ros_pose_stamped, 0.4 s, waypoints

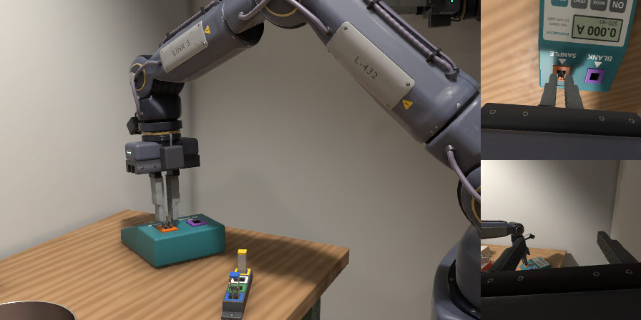R 371 -176 424, 90 43 -7, 43 -90 -5, 110. L 575 219 80, -10 4 -99, -37 -93 0, 12. Camera -22 853 350, 57 -80 -20, -82 -58 0
right_pose: {position: {x: 0.3711, y: -0.1757, z: 0.4241}, orientation: {x: -0.718, y: -0.143, z: -0.661, w: 0.167}}
right_gripper: {position: 0.1100}
left_pose: {position: {x: 0.5749, y: 0.2187, z: 0.0800}, orientation: {x: -0.981, y: 0.188, z: 0.050, w: 0.009}}
left_gripper: {position: 0.0115}

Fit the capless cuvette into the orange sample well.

right_pose: {position: {x: 0.3709, y: -0.1755, z: 0.4241}, orientation: {x: -0.717, y: -0.143, z: -0.661, w: 0.167}}
left_pose: {position: {x: 0.5745, y: 0.2189, z: 0.0697}, orientation: {x: -0.981, y: 0.189, z: 0.051, w: 0.009}}
left_gripper: {position: 0.0002}
